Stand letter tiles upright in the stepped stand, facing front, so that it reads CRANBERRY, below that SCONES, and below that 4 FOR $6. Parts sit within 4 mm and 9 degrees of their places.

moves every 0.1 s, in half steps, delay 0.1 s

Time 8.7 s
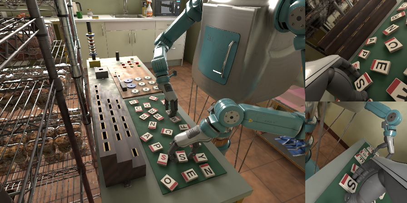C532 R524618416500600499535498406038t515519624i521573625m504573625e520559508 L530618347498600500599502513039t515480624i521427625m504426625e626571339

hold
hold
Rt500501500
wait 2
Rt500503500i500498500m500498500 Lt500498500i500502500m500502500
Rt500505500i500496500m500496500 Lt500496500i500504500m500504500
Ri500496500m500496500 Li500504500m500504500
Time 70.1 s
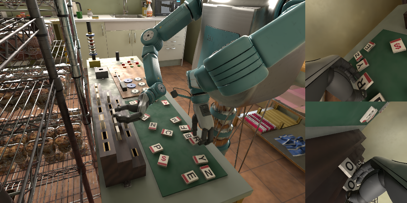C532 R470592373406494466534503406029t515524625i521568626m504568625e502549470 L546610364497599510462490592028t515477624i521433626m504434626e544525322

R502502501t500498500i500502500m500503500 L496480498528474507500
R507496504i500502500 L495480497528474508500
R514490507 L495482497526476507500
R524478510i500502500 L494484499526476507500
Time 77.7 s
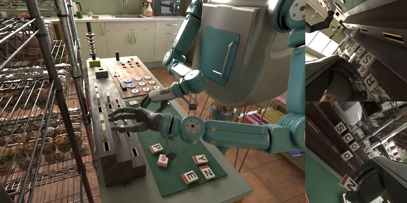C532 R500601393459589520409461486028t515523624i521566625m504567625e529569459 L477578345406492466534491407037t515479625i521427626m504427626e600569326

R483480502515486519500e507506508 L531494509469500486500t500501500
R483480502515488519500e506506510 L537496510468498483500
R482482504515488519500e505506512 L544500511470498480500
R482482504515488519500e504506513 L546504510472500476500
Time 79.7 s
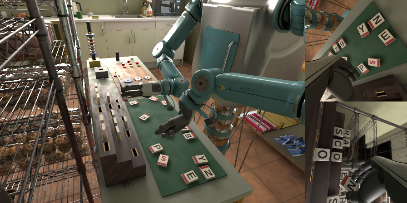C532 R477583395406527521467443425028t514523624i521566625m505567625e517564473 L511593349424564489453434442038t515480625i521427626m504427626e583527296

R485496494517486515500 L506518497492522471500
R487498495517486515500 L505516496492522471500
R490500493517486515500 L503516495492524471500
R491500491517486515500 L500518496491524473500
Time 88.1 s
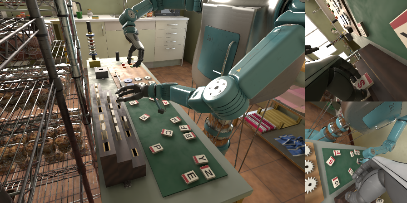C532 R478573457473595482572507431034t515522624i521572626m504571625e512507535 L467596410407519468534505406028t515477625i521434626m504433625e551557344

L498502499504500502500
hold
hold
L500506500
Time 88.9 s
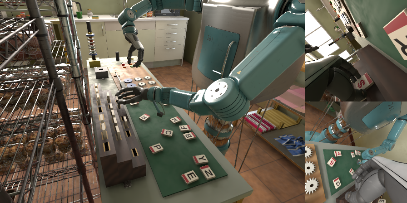C532 R478573457473595482572507431034t515522624i521572626m504571625e511507535 L467599410407518468534505406028t515477625i521434626m504433625e552558346

L498504495
L501508498496500503500
L503510504492500507500
L503508504493500505500
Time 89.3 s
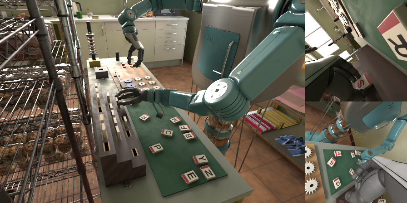C532 R478573457473595482572507431034t515522624i521572626m504571625e511507535 L467601410407515467533503406028t515476625i521434626m504433625e552559347

L500502500496500503500
hold
hold
R500500500496500498500t500498500i500502500m500502500 L500502500497500501500
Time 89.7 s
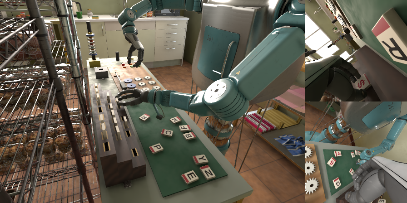C532 R478573457473595482572507431034t515522624i521572626m504571625e511507535 L467601410407514467533502406028t515476625i521434626m504433625e553559347

R500500500492498498500 L501504503t500496499i499503499
R500502500488498496500 L501506503496500503500t500499500i500501500m500501500
R500502500487496495500 L502506501t500501500i500499500m500499500
R499502502487496495500 L502504501499500502500t500501500i500499500m500498500
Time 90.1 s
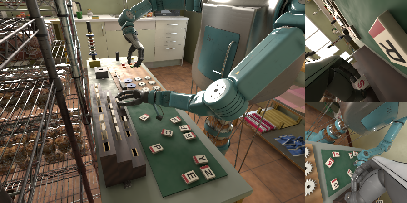C532 R479574457476594474573500432038t515520624i521573626m504573625e512508536 L467602410406512467533500406030t515478625i521433626m504432626e553559348

R500504500487496495500 L504502502t500502500i500498500m500497500
R500504500487496495500 L507496504t500502500i500497500m500497500
R502504501487496495500 L515490506t500503500m500497500
R503506499487496495500 L525478508t501500500i500496500
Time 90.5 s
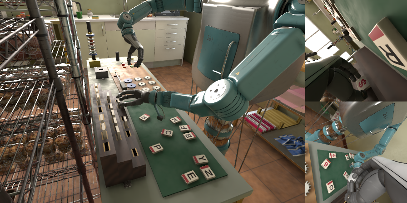C532 R479574456480591464575491435038t515520624i521574626m504573625e513510536 L469601411406511467533501406035t515480625i521430626m504429626e553560348

R503508499487496495500 L531472509498502499500m500498500e500494478
R502506496485496494500 L526478507494512499500t500500499i500497500m500498500
R502506496485496494500 L518486500488522496500
R502508496486496497500 L513492496485528494500t500501500
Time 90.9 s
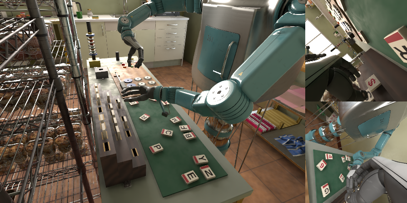C532 R480576455485587453577480439038t515520624i521574626m504573625e513512536 L475596412403512477523494403038t515480624i521426626m504427626e553557341

R503510495486496497500 L515492497483532494500i500500499
R505512496487496495500 L518492496483534494500
R505512496487496495500 L519490494485534494500
R504512493487496495500 L520490492484534496500
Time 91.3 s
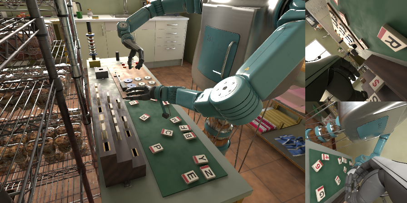C532 R481578454489582444578472444038t515520624i521574626m504573625e512514535 L479594412401514500498482402039t515480624i521427625m504426626e551549331

R504512493487496495500 L522490493484534496500e488450462
R506514492487496495500 L522490493484534496500
R507516490487496495500 L522490491485534499500
R508518488487494495500 L523490490485534499500
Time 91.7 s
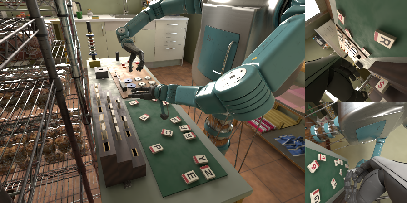C532 R482581452494576436578463449038t515520624i521574626m504573625e511518533 L484592411404517523473471408039t515480624i521427625m504426626e549539323

R507520486486494497500 L524490488485534499500
R506522483487494495500 L523490490484534501500
R510522480487494495500 L524492488485534503500
R512526477488494496500 L524492488485534503500
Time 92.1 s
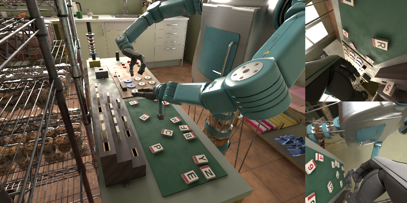C532 R484585448499570429579457456038t515520624i521574626m504573625e508523529 L489590410411520541454461420039t515480624i521427625m504426626e552536317

R512528472491494495500e483522471 L527492487485534503500
R511526470493494496500 L525492486485534503500
R510526467495494497500 L524494483485534503500
R513526466497496496500 L524496483484534505500
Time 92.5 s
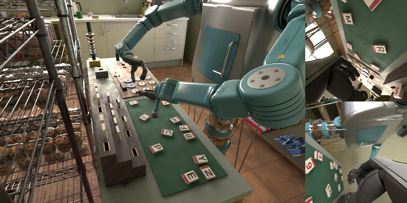C532 R487591441505566425579452463038t515520624i521574626m504573625e505528523 L495589407425524562436451441039t515480624i521427625m504426626e557536313

R511522465499496497500 L525496486483534507500
R508522466503496499500 L523498485483532507500
R508522463504496500500 L523498482483532507500
R508520463507498499500 L522500480483532507500
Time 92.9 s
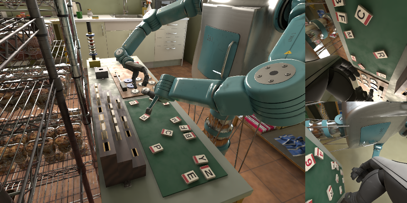C532 R489596433508567426580451465038t515520624i521574626m504573625e503532516 L501589404440529575427441465039t515480624i521427625m504426626e556532312

R509518462509498500500 L521500481482532509500
R509516462511498501500 L521502481482532509500
R507516461511498501500 L521504481480532508500
R506514463513500500500 L519506481479530510500
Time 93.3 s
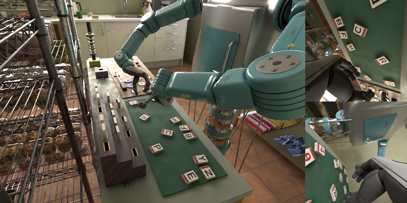C532 R490599426509572431581454463038t515520624i521574626m504573625e500534510 L506590400455536582426434488039t515480624i521427625m504426626e555528311

R505514464515500501500 L516504481481530510500
R506512467515500501500 L517506480479530510500
R506512467515500501500 L517508480479530510500
R504508471515500501500 L515508481478528511500
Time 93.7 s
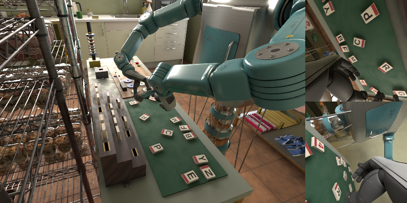C532 R492602418508580440581460457038t515520624i521574626m504573625e497533504 L511591396472546584433428517039t515480624i521427625m504426626e552524312

R502508474515500501500 L515510481478528511500
R502508474515502501500 L514510482478528511500
R503508477515502501500 L514512482477528510500
R505508478515500501500 L512512481477528510500
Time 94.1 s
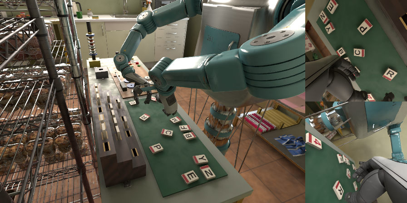C532 R492604414507585449581465453038t515520624i521574626m504573625e494531499 L514594392483557581443428539039t515480624i521427625m504426626e549519313

R502508479515500501500 L511512483477528510500
R501506480515502501500 L511512483475526510500
R502506483515502501500 L509512482475526510500
R502506483515500501500 L508514484474526511500
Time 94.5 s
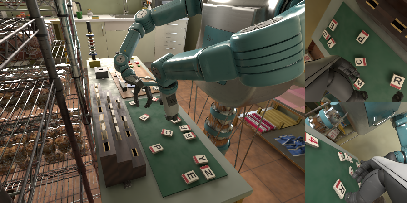C532 R493606409506591460581472448038t515520624i521574626m504573625e492529492 L516597387495571570461434564039t515480624i521427625m504426626e546516316

R502506483515500501500e489482465 L509514487474526511500
R502504483515502501500 L509514487475524510500
R501506485515502501500 L507516486475524510500
R500506487515502501500 L507516490473524509500
